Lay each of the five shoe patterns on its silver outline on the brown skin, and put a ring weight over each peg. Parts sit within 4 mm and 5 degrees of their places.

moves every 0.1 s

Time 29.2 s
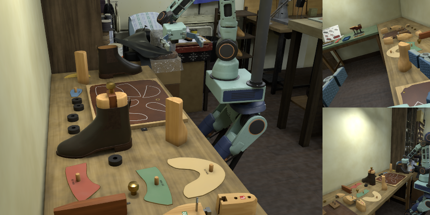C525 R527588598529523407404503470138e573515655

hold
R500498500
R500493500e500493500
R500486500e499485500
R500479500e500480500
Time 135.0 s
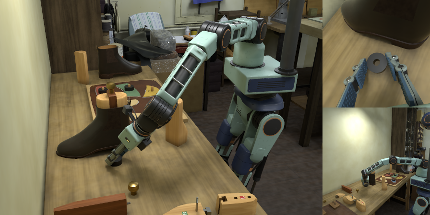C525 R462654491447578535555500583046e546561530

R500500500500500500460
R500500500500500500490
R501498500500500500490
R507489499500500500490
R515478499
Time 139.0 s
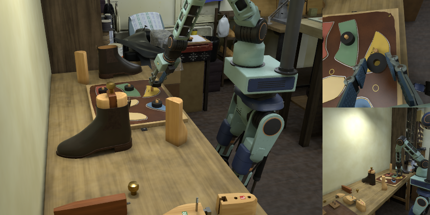C525 R496637629468579553586500551045e551508559

hold
R494502509e490499512
R489504518e480497526
R487505523e477495536
R488504520e481495537
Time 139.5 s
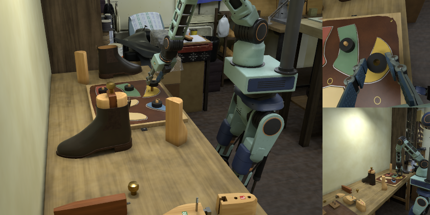C525 R491639637469579553586499551045e544507568

R493504512e487497530
R497505505e491498523
R499506501e492499519
R500508500e491500520
R500512499e488502527
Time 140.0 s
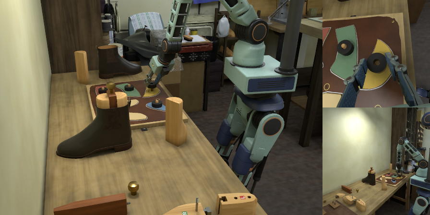C525 R490643639468578554586500551045e538507581

R501514499e486504533
R501513500e487504531
R500509500e491504523
R500505499e495502513
Re499501504
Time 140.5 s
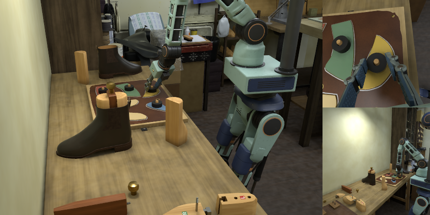C525 R490648639468578554586500551045e532509594

hold
hold
R500500500500500500526
hold
hold
hold
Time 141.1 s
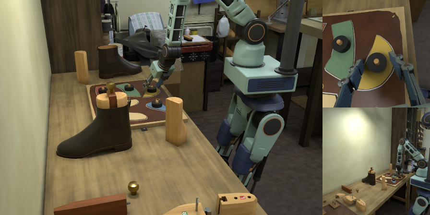C525 R490648639468578554586500551070e532509594

hold
hold
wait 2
R500490500500500500528
R501478499
R502466496500498500500
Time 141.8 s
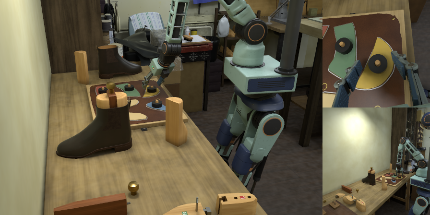C525 R490644639468578554586500551078e536505594

R503460492500495500500
R503458487500493500500
R504459485500493500500
R504463486500493500500
R503468488500493500500
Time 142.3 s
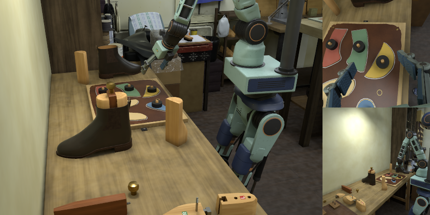C525 R492622632461578549579501561100e560490596

R502477491500495499500
R501485494
R500493497501499500500
hold
hold
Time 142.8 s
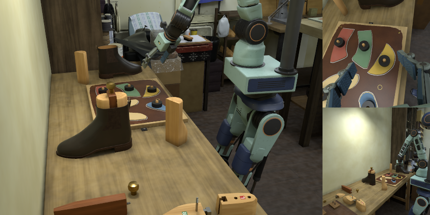C525 R493615629459578547575500566100e569486598

hold
hold
hold
hold
hold
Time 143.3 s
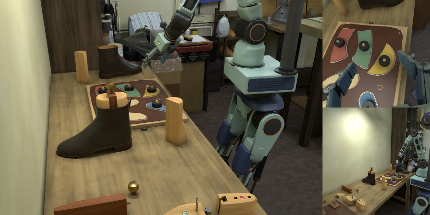C525 R493615629459578547576500565100e568486598

hold
hold
hold
hold
hold
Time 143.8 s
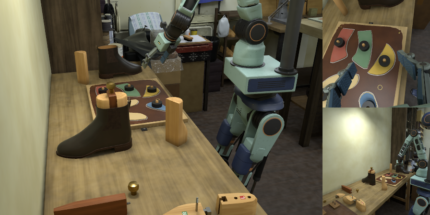C525 R493615629459578547576500565100e568486598

done
